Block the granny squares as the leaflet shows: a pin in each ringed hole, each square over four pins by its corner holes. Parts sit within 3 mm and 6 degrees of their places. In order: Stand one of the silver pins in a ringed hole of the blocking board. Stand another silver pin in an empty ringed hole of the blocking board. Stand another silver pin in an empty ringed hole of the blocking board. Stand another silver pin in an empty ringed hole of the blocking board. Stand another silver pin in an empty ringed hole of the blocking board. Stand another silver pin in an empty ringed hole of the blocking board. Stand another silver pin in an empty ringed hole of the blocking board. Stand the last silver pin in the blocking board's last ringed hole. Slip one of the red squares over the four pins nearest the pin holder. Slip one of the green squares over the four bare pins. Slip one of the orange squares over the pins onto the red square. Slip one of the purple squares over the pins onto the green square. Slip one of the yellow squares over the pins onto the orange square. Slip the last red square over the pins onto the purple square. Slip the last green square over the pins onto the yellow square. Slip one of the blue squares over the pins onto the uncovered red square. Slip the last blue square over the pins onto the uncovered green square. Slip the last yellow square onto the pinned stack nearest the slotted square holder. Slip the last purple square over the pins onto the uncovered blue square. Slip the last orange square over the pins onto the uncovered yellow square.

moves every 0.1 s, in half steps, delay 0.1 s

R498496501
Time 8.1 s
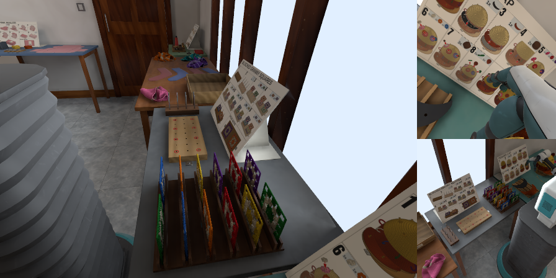C534 R528570224500600500598500517096t515488623i521606624m504606625r487607622l472604602e426531230

Rm500498500
Ri498500500m500481499r500489501l500498501
Ri496500500m500456485r500458494l502476507
Ri495500500m502446462r502437467l506446496
Rm502460457r503451448l507440468
Ri498500500m502484470l505463455
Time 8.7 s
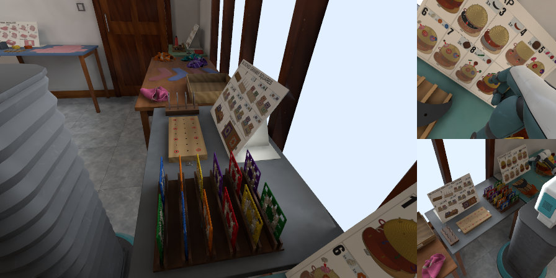C534 R528570224500600500598500517076t515488623i517605624m505552598r489549601l476561605e426531230

Rl501490466
Rm500499494l500500486
Rm500500496r500500498l500502495
R498490504m500500497r500501496l500501497
R498478504e500482500
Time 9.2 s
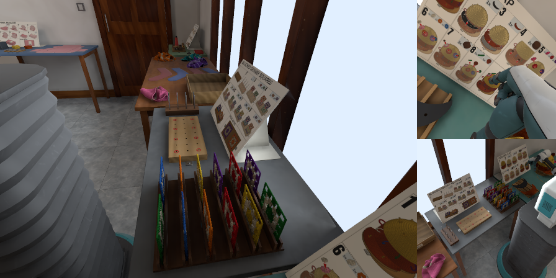C534 R528570224500600500598500517072t515488623i515605624m506544576r490540570l479538562e426531230

R498468501r500500498e501470502
R498466501r500500499e501466502
R497484502e501482502
hold
hold
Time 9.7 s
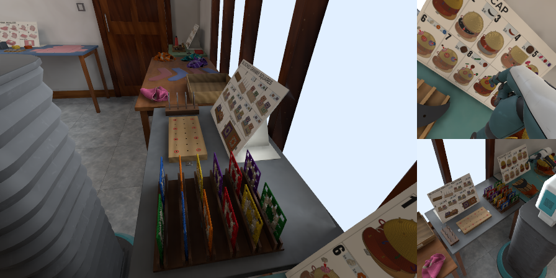C534 R528564224500600500598500517072t515488623i515606624m506544575r490540566l478539560e426525230

hold
hold
R485482511t500503501i500497501
R470468520t500512501i500489501
R453456527i500489501
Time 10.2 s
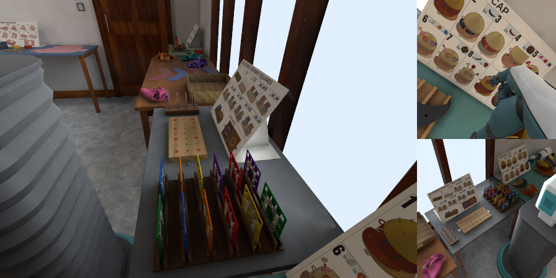C534 R527563225500600500598500517069t515490624i515603624m506544575r490540566l478539560e425525229

R445450529t500512500i500487500
R443448530t500511500i500487500
R448452530t500513500i500487500
R459464526t500513500i500487500
R472474520t500511500i500488500
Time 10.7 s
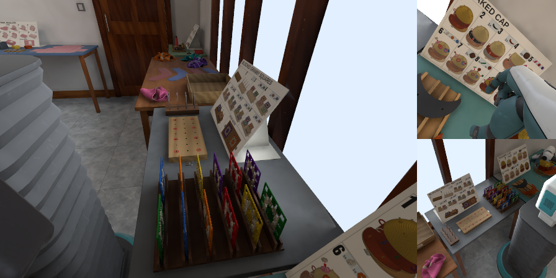C534 R513551232500600500598500517037t515510624i515581625m506544575r490540566l478539560e412516215

R488486511t500510500i500488500
R496492505t500509500i500489500
Rt500509500i500493500
Rt500510500i500495500
R501498502t500503499i500495499l501500499
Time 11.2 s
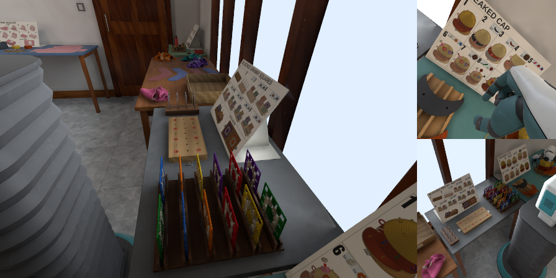C534 R511549234500600500598500517014t515526625i516565625m506544574r490540566l478539560e409509210

Rt501515495i502481494m500500498r500500498l501500498
Rt500506498i500494498m500500499r500500499l500500499
Rt501516495i502488495m500500497r500500498l500500498 B500502503
Rt500495502i499506503m500500501r500500501l500500501 B500507511
Rt501504499i501496499m500500499r500500499l500500499 B500515522
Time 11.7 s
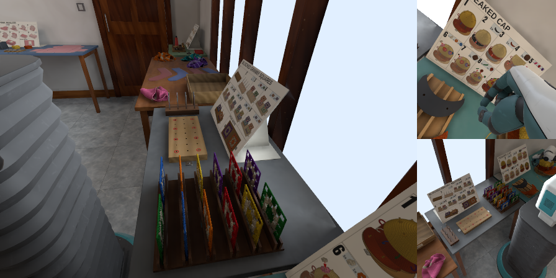C534 R511549234500600500598500518000t516539621i517552622m506544573r490540565l479539558e410509210

Rt500493503i499508503m500500502r500500501l500500501 B499524535
Rt499494502i498509502r500500501l500500501 B499532546
B499539556
Ri499504501 B498544565
B497549572
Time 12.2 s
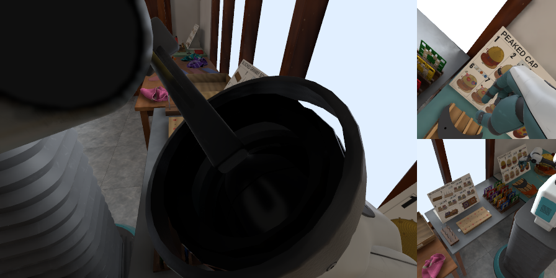C534 R519549266500600500595500531005t515532624i515561625m506544574r490540566l478539559e422509228

B497552576
B497554580
B496555582
B496555580
B497553577
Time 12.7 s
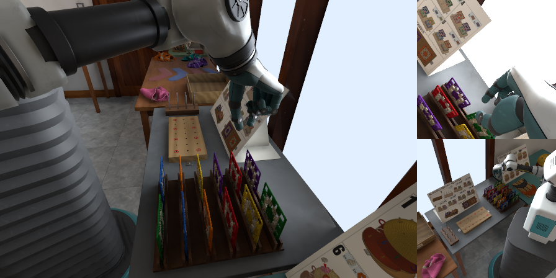C534 R522549340500600500581500558007t515531624i515562625m506544574r490540566l478539559e439509269

B497550573
B497545567
B498540559
B499533548
B499525537
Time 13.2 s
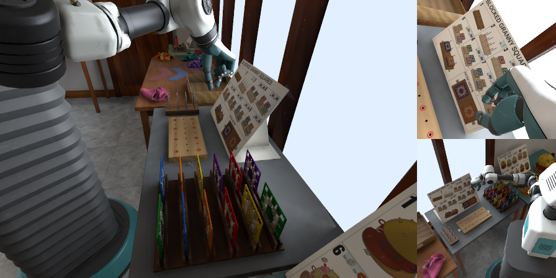C534 R507549396500600500565500576007t515531624i515562625m506544574r490540566l478539559e444509310

B499517526
B500509514
hold
hold
hold
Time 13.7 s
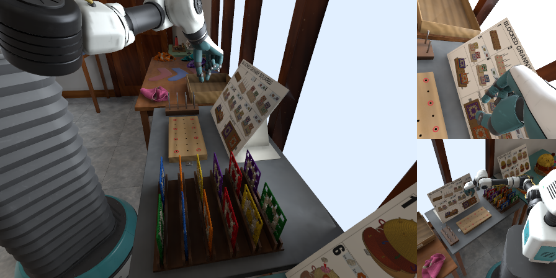C534 R501549410500600500560500580007t515531624i515562625m506544574r490540566l478539559e443509323

hold
hold
hold
hold
hold
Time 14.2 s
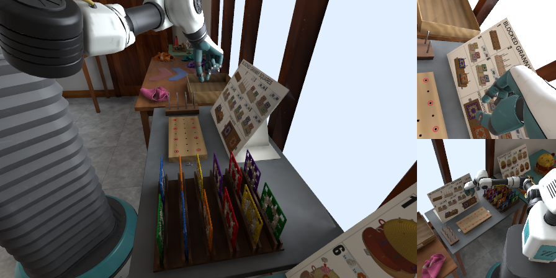C534 R500549410500600500560500580007t515531624i515562625m506544574r490540566l478539559e443509323

R498500504
R493508525503494501500
R487518549508486502500
R483532579511478503500
R481542596511472503500
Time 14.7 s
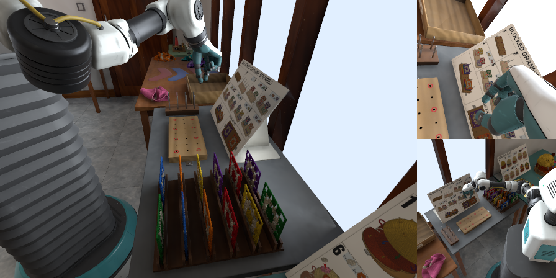C534 R499552416499600504554498584007t515531624i515562625m506544574r490540566l478539559e441517329

R479550609509468504500
R480554610507466500500
R480556613505466497500
R478556610501468495500
R475556609499470494500
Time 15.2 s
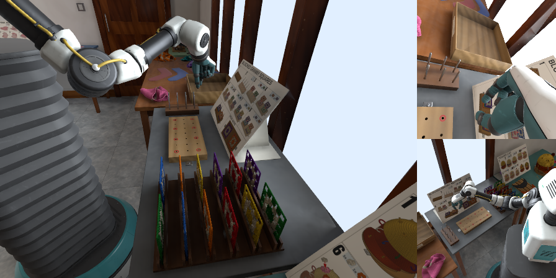C534 R495567445495599509528493596007t515531624i515562625m506544574r490540566l478539559e433535363

R476556606498472492500
R476552599499474491500
R478546586499478491500
R482534566499484494500
R485520543500490496500
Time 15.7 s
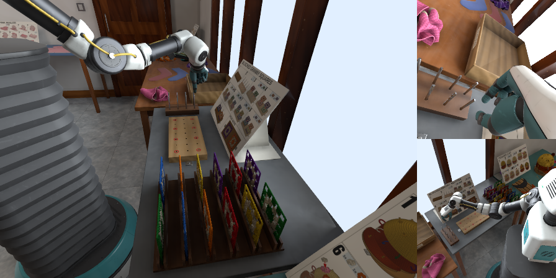C534 R489581470498600507505493600007t515531624i515562625m506544574r490540566l478539559e428531393

R493508520
R496500505501500497500
hold
R497496499
hold
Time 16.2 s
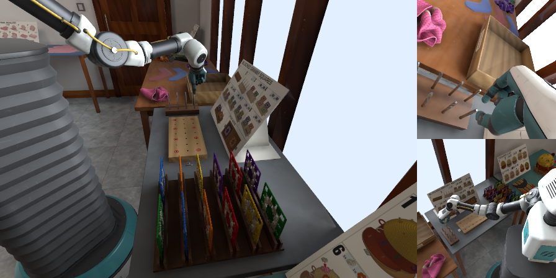C534 R488583474500600507502493600007t515531624i515562625m506544574r490540566l478539559e428528399

hold
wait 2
R496494498
R496492498
hold
hold
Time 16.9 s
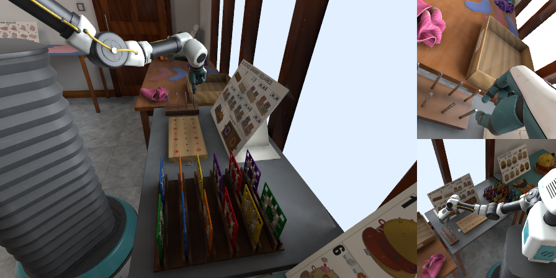C534 R488583474500600507502493600007t515531624i515562625m506544574r490540566l478539559e428528399

hold
R497514499
R497532499
R496538500
R497530502
R497516499
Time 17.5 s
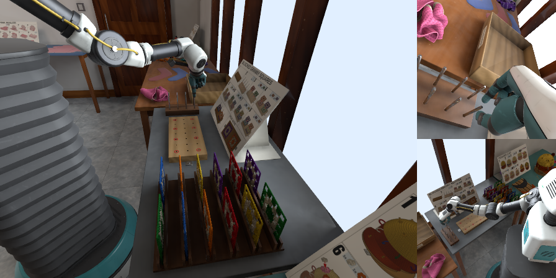C534 R488589474500600506502494600007t515531624i515562625m506544574r490540566l478539559e428527400

R497502499
hold
Rt500504500i501495500
hold
Rt500504500i500495500
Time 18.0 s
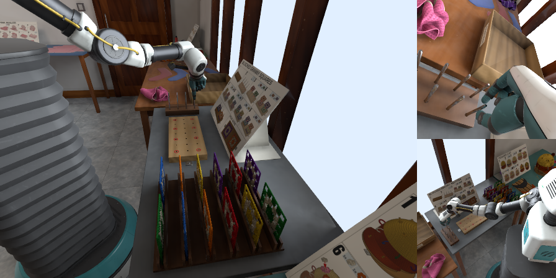C534 R488591474500600507502493600003t515533624i516560626m506544574r490540566l478539559e428526401

Rt500504500i500495500
Ri500495500
Rt500504500i501494499
Rt500502499i500496498
Rt501507497i501493497m500500497r500500498l501500498
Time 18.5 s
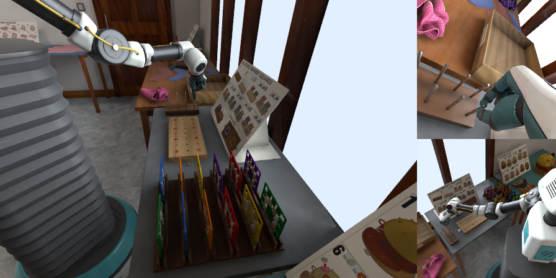C534 R488591475500600507502493600000t515536625i516554626m506544574r490540566l478539559e428526401

Rr500500497
Rm500500497l501500497
Rm500500497r500500497
Rm500500497r500500497l500500498
Rm500500497r500500497l500500498
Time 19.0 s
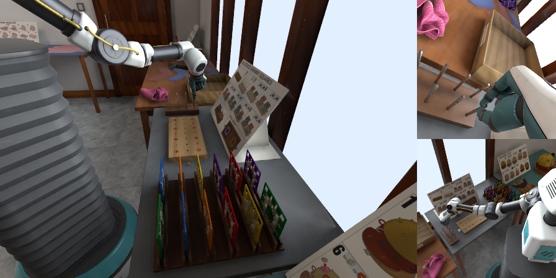C534 R488591474500600507502493600000t515537624i516554625m506544570r490540562l479539556e428526401

R497492499
R497470499m500500497r500501498l500501498
R498444497
R499426482
R500424461500496500500m500500498r499501498l500501499
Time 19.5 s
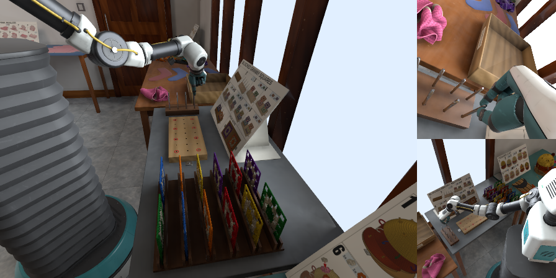C534 R488586474500600507502493600000t515537624i516554625m506544566r491541559l479540553e428528399

R505446421500490500500
R508472389500486500500
R509494370498486501500
R511498367499484503500
R511498367501484502500
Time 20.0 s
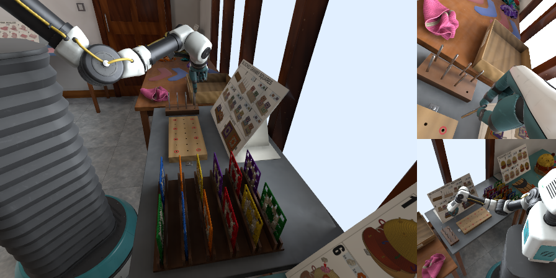C534 R490575453500600506494494600000t515537624i516554625m506544564r490542557l478541552e431534378

R511496367501484502500
R510498368500486500500
R510498368500486500500
R510498368498484501500
R512496371499484503500
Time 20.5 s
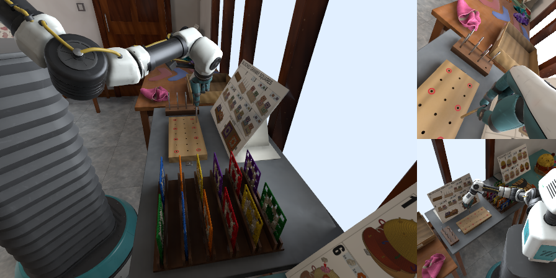C534 R493576416499600506479494598000t515537624i516554625m506544564r490542557l478541552e439527343

R511496378501486502500
R511496390500488500500
R507496415500492500500
R504496442500494500500
R500498472
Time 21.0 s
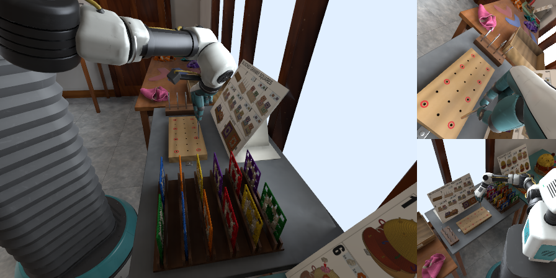C534 R496575388499600506469493595000t515537624i516554625m506544564r490542557l478541552e444506321

hold
hold
hold
hold
hold
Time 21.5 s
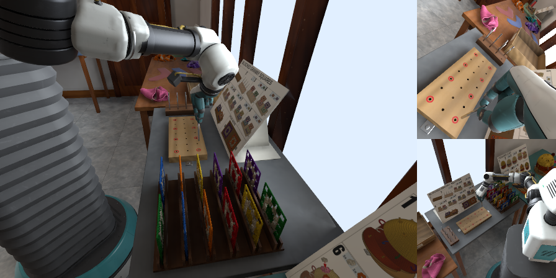C534 R496576386498600506468494595000t515537624i516554625m506544564r490542557l478541552e444504320

hold
R497498502
hold
hold
hold
R497516502t502507498r500501500
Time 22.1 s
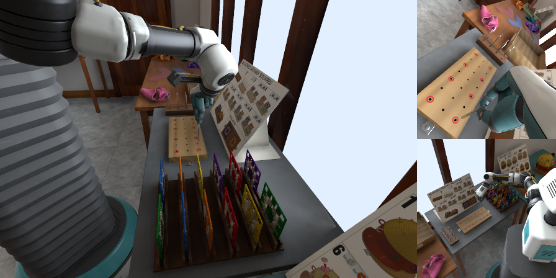C534 R496576386498600506468494595000t515537624i516554625m506544564r490542557l478541552e444504320

R498536504
R496544505
R498536504
R497526502
R498516501
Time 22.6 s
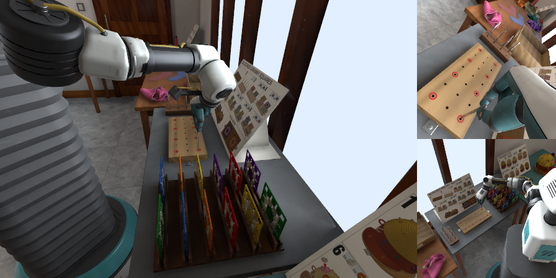C534 R496585387498600506468493595000t515537624i516554625m506544564r490542558l478541552e442513324

hold
hold
hold
R498474501
R498452501
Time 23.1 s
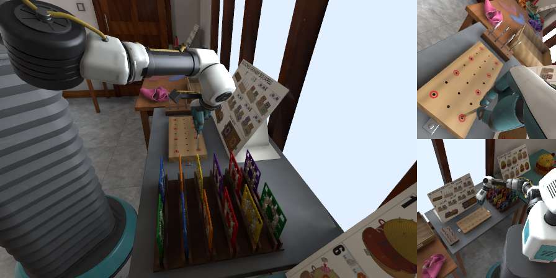C534 R496586387498600506468493595000t516537624i516554625m506544564r490542558l478541552e441515326

R498442501
R496452500
R497470502
R498486501
hold
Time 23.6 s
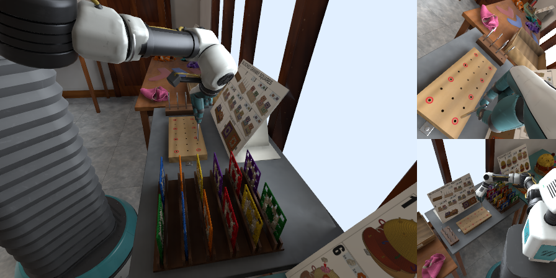C534 R496576387499600506468494595000t516537624i516554625m506544564r490542558l478541552e444505320

hold
R498518501
R500536500
R499544503
R499536503
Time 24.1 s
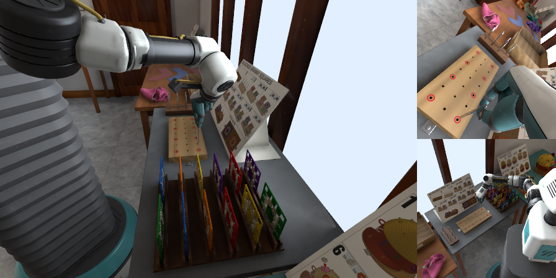C534 R496581387498600506468493595000t516537624i516554625m506544564r490542558l478541552e443509322

R498526501
R498516501
R498506501
hold
hold
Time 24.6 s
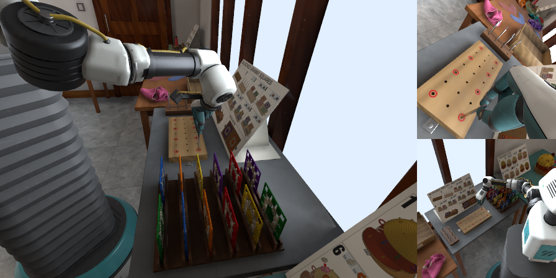C534 R496587387498600506468493595000t516537624i516554625m506544564r490542558l478541552e441515327

hold
R497506499
R497514499
R497518499
R499516498t500505499i501495499
R497510499t500502500i500498500
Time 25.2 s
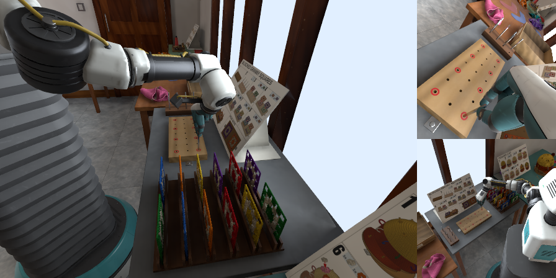C534 R496590387498600506468493595000t516537624i516554625m506544564r490542558l478541552e441517328

Rt500499500i500501500
Rt500497500i499503500
Rt500495499i499505499
Rt500496500
Rt500498500i499505500m500499503r500499502l500499502
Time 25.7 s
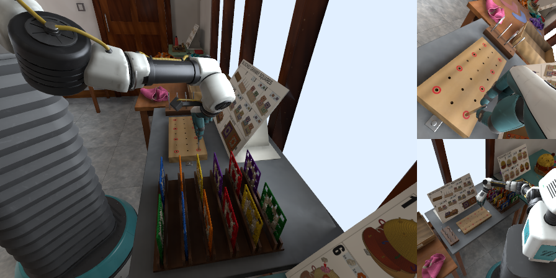C534 R496591386498600506468494595001t515534624i516556625m506544564r490542558l478541552e440518329

Rm500498504r500498504l500499504
Ri500503500m500500507r500498504
Rt500500501m500500505r500498503l500500503
Ri500501500m500501504r500499503
Rt500499500l500500502
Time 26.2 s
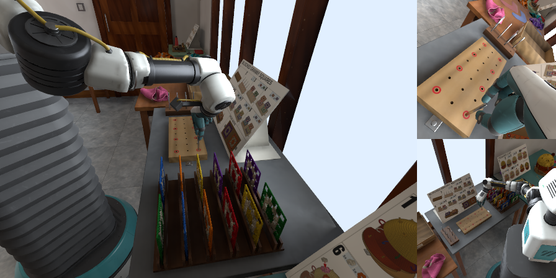C534 R496592386498600506468494595006t515532624i516562625m506543571r490540562l478540557e440518329

Rm500500502r500500502
R498492501m500500502l501500501
R498470501r500501501
R497448506r500501501l501499501
R480446534500502500500
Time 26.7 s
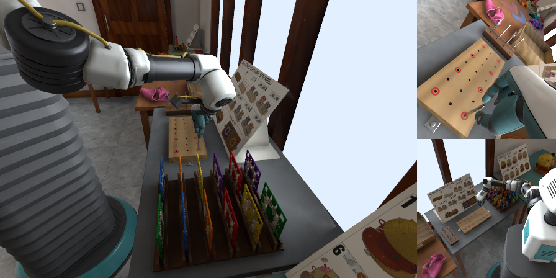C534 R496588386498600506468494595007t515531624i516563625m506543574r490540565l479540559e441517328

R464460569499504503500r500500501
R450478598498506501500
R444488615500506500500
R441494622502506499500
R441496619500506500500
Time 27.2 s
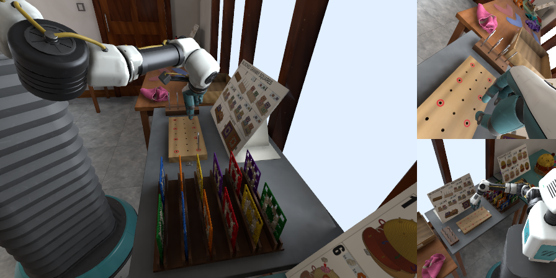C534 R486581408498600506472494596007t515531624i516563625m506543574r490540566l479539560e438521329

R441496619500508500500
R443494618500508500500
R443494618500508500500
R442496616500506500500
R440496617499506498500
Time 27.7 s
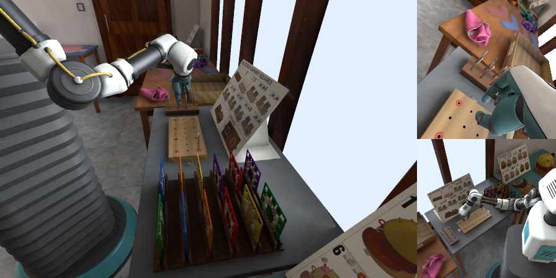C534 R472581439498600506479494597007t515531624i516563625m506543574r490540566l479539560e426540354

R442494616499506498500
R444494611502506499500
R451496595502506499500
R466508566
R480516537499502498500
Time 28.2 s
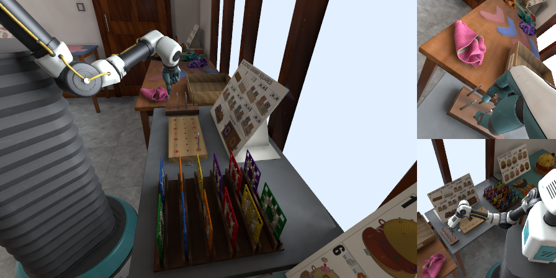C534 R458580466498600507484493598007t515531624i516563625m506543574r490540566l479539560e411545384

R490514515
hold
hold
hold
R497514499
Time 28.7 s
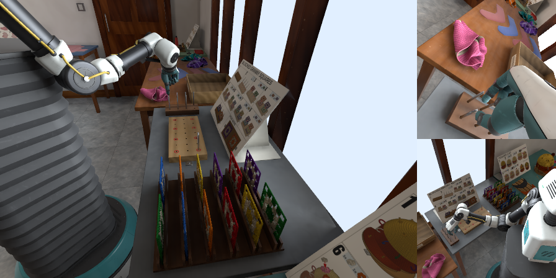C534 R457583469499600506484494599007t515531624i516563625m506543574r490540566l479539560e408544389

R500530500
R500536500
R500528500502502499500
R497516499
hold
